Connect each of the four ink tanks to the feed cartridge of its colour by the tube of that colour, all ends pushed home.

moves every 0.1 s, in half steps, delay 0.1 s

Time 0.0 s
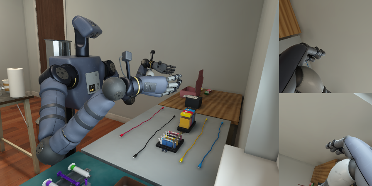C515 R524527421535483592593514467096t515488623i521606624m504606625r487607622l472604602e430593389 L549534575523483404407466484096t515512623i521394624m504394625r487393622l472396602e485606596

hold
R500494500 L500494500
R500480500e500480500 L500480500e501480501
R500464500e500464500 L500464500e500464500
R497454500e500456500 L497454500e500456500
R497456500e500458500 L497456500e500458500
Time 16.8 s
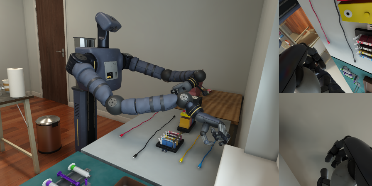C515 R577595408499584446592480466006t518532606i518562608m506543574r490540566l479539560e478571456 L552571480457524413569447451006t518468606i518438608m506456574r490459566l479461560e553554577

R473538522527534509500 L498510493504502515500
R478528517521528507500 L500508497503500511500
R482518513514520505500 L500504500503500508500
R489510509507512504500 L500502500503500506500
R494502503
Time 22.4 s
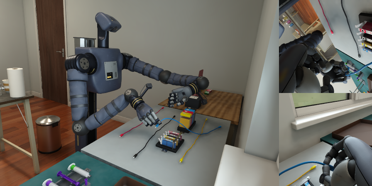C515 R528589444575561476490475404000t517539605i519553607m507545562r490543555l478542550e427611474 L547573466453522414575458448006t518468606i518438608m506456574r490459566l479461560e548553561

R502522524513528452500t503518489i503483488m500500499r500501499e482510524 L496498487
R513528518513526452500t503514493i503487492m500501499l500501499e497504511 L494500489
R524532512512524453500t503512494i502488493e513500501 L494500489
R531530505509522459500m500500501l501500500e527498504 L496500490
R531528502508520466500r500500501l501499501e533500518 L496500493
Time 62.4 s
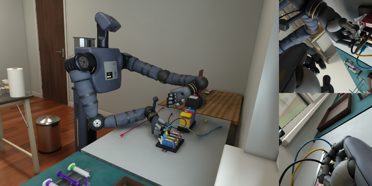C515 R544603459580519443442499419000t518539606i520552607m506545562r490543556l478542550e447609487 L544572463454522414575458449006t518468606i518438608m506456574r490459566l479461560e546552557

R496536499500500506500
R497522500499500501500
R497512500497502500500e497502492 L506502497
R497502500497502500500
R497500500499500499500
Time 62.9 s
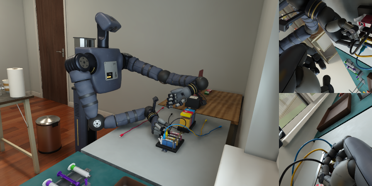C515 R544603459580518442442498419000t518539606i519552607m506545562r490543556l478542550e446609486 L545572462454522414575458449006t518468606i518438608m506456574r490459566l479461560e546553557

hold
hold
Rt504523483i505479483 L497500497
Rt504524482i505479482
Rt503518488i504485488m500500502r500499502l500499501
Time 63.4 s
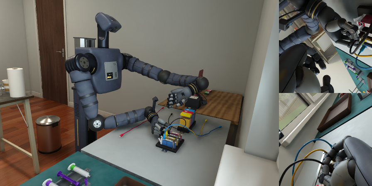C515 R544603459580517442442498419000t518539606i519552608m506545562r490543556l478542550e446609486 L545572462454522414575458449006t518468606i518438608m506456574r490459566l479461560e546552557

Rt501504496i501499496m500499507r500499503l501498505
Rt500494500i499509500m500498508r500498508l501498508
Rt500492501i499510500m500499508r500499505
Rt499492502i498510501m500500505l500499504
Rt500496501i499507501r500500502l500500502
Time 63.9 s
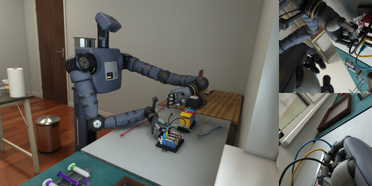C515 R544603459580517442442498419004t518533606i518560607m506543572r490541563l479539558e446609486 L545572462454522414575458449006t518468606i518438608m506456574r490459566l479461560e546552557

Rt500500499i500502501m500501502
R497498503t500501499i500498500m500500501r500500502 L501500501
R486494512500498503500
R473488519499496507500r500499501
R469478517495488523500r500499501
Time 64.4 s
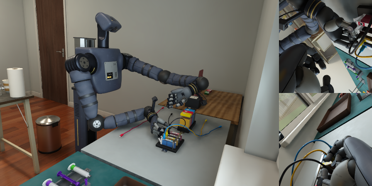C515 R542603460580518443442497419007t518532606i518563608m506543574r490541565l478539560e445610486 L545572462453522414575458448006t518468606i518438608m506456574r490459566l479461560e546552557

R469472512494478538500
R468470508491472547500
R460472506491472550500e461498454
R455476506491472550500e462494452
R451480508491470550500e464492454
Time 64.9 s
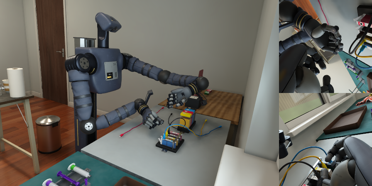C515 R533597464579542456464476410006t517532606i518563608m506543574r490540566l478539560e435611478 L545572462453522414575458449006t518468606i518438608m506456574r490459566l479461560e546552557

R446484506491470552500e465492455
R442488505491472552500e468492464
R442492505489472551500e464500491
R442496505489470551500e462508513
R442498505492472551500e468510522
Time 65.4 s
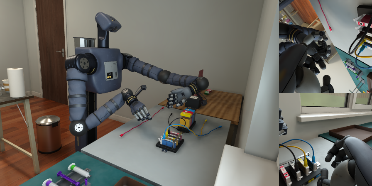C515 R518594466561573471505460409006t517532606i518563608m506543574r490540566l478539560e426610469 L545572462453522414575458448006t518468606i518438608m506456574r490459566l479461560e546552557

R448502505492472551500e478512531
R462506505489470551500e494514544
R472510503489470551500e510510532
R476514505491472552500e523502514 L500500500
R477514503489472551500e524500507
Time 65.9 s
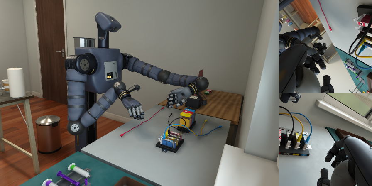C515 R504596468529593476547465419006t517532606i518563608m506543574r490540566l478539560e422613477 L545572462454522414575458449006t518468606i518438608m506456574r490459566l479461560e546552557

R472518503491472550500e518498495
R467520502492472548500e513496487
R467518502494476541500e504502510
R473516502495480534500e501510542
R482514505495486526500e502510549
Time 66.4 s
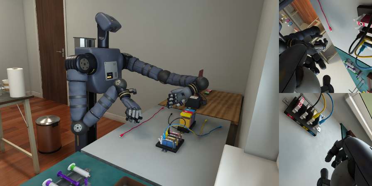C515 R495601468493596471577487437006t517532606i518563608m506543574r490540566l478539560e425612478 L545572462454522414575458449006t518468606i518438608m506456574r490459566l479461560e546552557

R492510503496490518500e503506537
R496506501499494510500e503502520
hold
hold
hold
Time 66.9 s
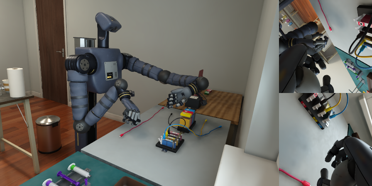C515 R492603468482593468583497444006t517532606i518563608m506543574r490540566l478539560e426614486 L545572462454522414575458449006t518468606i518438608m506456574r490459566l479461560e546552557

R490512502
R479526502499502499500
R466540503
R460550503500502500500
R469554503
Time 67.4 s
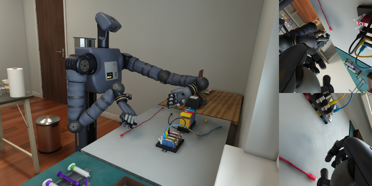C515 R487609469482593468582496443006t517532606i518563608m506543574r490540566l478539560e417614486 L545572462453522414575458448006t518468606i518438608m506456574r490459566l479461560e546552557

R480550503
R492540500
R497528500
R500516500
hold
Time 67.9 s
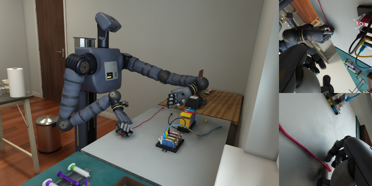C515 R483620469482593468582496443006t517532606i518562607m506543574r490540566l478539560e402613488 L545572462454522414575458449006t518468606i518438608m506456574r490459566l479461560e546552557

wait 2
Rt500504501i500496501
hold
Ri501496501
Rt501502500i501496500
Ri501496500
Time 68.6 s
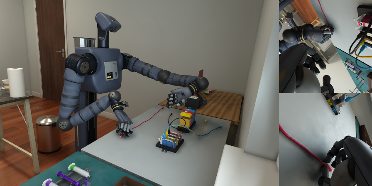C515 R483619469482593468582496443001t517535606i518559607m506543574r490540566l478539560e402613488 L545572462454522414575458449006t518468606i518438608m506456574r490459566l479461560e546552557

Rt501498500i500500501
Rt502507496i501492496m500500499r500500499l501500499
Rt503516490i503484490m500500497r500500497l501500497
Rt504523484i505479484
Rt504522485i505479485m500500497r500500497l500500497
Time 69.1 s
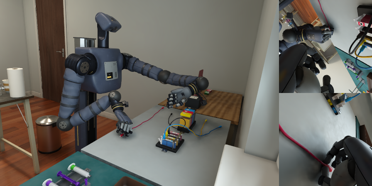C515 R483620469482593468582496443000t518538604i519555606m506543573r490540565l479540558e402613488 L545572462454522414575458449006t518468606i518438608m506456574r490459566l479461560e546552557

R499498501t503520488i504481488m500500497r500500497
R499490501m500500497r500500497l500500498
R504476499t503519488i504482488m500500497r500500497l501501498
R513460498t502516490i503484490m500500497r500501497l501501498
R513462501t502512493i503487493m500500497l500501498
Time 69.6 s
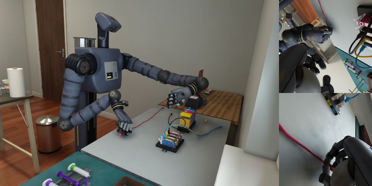C515 R484617469481593468582497443000t518540604i519554606m507543567r490540559l479540554e407614488 L545572462454522414575458449006t518468606i518438608m506456574r490459566l479461560e546552557

R507478501t501509496i502490496m500500497r500501497l500500498
Ri502490495m500500497l500500498
Rm500501498r499501498l500501498
hold
hold
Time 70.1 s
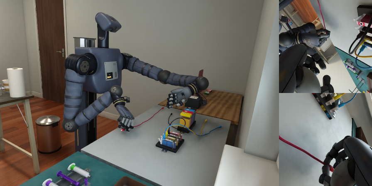C515 R485612469482593468582497443000t517539605i519554607m507544563r490541556l479541551e410614488 L545572462454522414575458449006t518468606i518438608m506456574r490459566l479461560e546552557

R514486494501506490500t502511494i502489494m500501500r500502500e515500496
R530468490503514480500
R545452485507520467500
R553444482509524459500
R553444482509528453500
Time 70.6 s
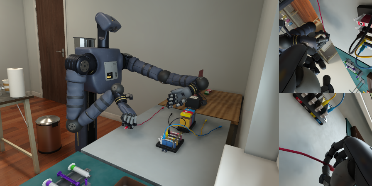C515 R493605467495596473573485434000t517539605i520553607m507545563r490543556l478542551e419615490 L545572462454522414575458449006t518468606i518438608m506456574r490459566l479461560e546552557

R546448484509530450500
R539456488509530450500e517500522
R534464494509530450500e504498493
R535472495509530450500e499496463
R540478497509530450500e501496456
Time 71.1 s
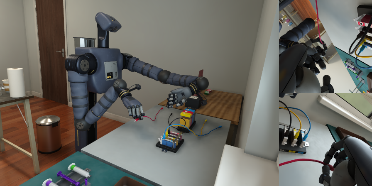C515 R505594464528593478544467417000t517539605i520553607m507545563r490543556l478542551e424615493 L545572462454522414575458449006t518468606i518438608m506456574r490459566l479461560e546552557

R549486498509528450500e509496467
R555492501511528449500e518494467
R559498502511530449500e524494476
R561502503511530449500e531492483
R559508505512530450500e533494501
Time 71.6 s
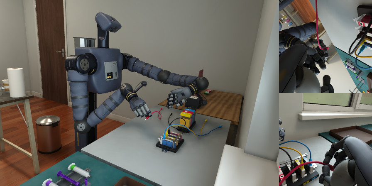C515 R520589464561574473503464407000t517539605i520553607m507545563r490543556l478542551e428614484 L545572462454522414575458449006t518468606i518438608m506456574r490459566l479461560e546552557

R559514505512528450500e538494504
R560518508511528449500e541494515
R558522509511530449500e546496533
R557526510511530452500e550492535
R554528510511526455500e555486515
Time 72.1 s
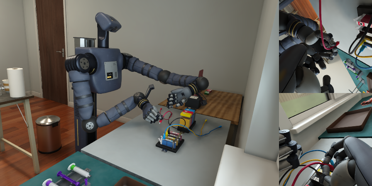C515 R537592465580544459464481409000t517539605i520553607m507545563r490543556l478542551e438612487 L545572462454522414575458449006t518468606i518438608m506456574r490459566l479461560e546552557

R544526506508522460500e552482501
R534522505507520467500t502513493i501488492e547482498
R524516504507516476500t502511494i501489493e537484499
R517512503505510483500e527488501
R510506501504504490500e514494500
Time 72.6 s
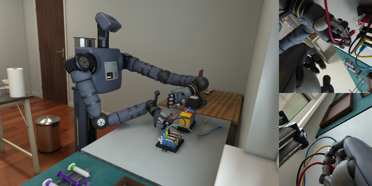C515 R548598466581520445443503418000t517539605i520553607m507545563r490543556l478542551e451608489 L545572462454522414575458449006t518468606i518438608m506456574r490459566l479461560e546552557

hold
R500500500500500500500
hold
hold
hold
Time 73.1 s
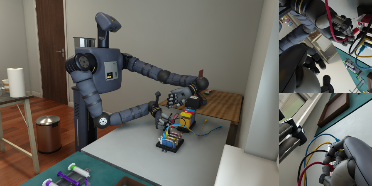C515 R549599466581517443442507419000t517539605i520553607m507545563r490543556l478542551e453607489 L545572462454522414575458449006t518468606i518438608m506456574r490459566l479461560e546552557

hold
hold
R497506500504500501500
R497512500507500504500e501498490
R500512500e504496484
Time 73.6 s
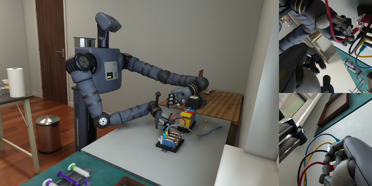C515 R549599466581518444442508419000t517539605i520553607m507545563r490543556l478542551e453607490 L545572462454522414575458449006t518468606i518438608m506456574r490459566l479461560e546552557

R501510499503500503500e504496484
R500512500e503496486
R497510500e501496484
R499508499
Rt502513493i501488492
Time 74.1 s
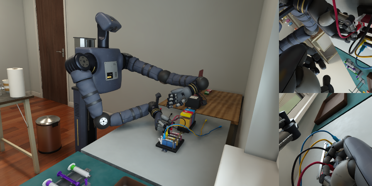C515 R549602466580521444442509419000t517539605i520553607m507545563r490543556l478542551e454606486 L545572462454522414575458449006t518468606i518438608m506456574r490459566l479461560e546552557

R500504500t502515491i502486490
Rt503517490i503484489
R499504499500500500500t503521487i503481486
R497506497499500496500t504523485i504479484
R496510496496500493500t504523483i505478483
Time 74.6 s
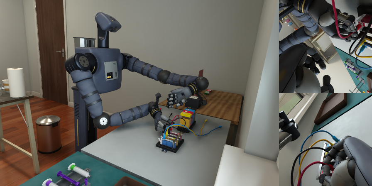C515 R549602466580521444442509419000t517540605i519553607m507545563r490543556l478542551e454606485 L545572462454522414575458449006t518468606i518438608m506456574r490459566l479461560e546552557

R497516494t505523483
R499524496
R499532496501500504500
R499538496504500507500
R499544496506500508500
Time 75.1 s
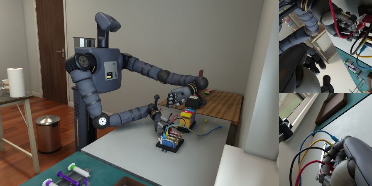C515 R548603466581517444442509419000t518539605i520552607m507545563r490543556l478542551e453606485 L545572463454522414575458449006t518468606i518438608m506456574r490459566l479461560e546552557

R499548496506500508500
R499548496506500508500
R499546496
R499536496501500504500
R499522496499500499500
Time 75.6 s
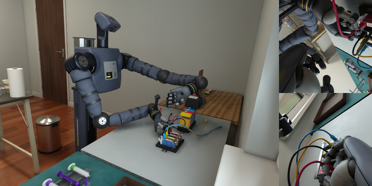C515 R548604466580520444442509419000t518539605i520552607m507545563r490543556l478542551e453606486 L544572463454522414575458449006t518468606i518438608m506456574r490459566l479461560e546552557

R499512496497500497500
R499504496
R500502497499498499500 L501500499
R499502496500500497500
hold
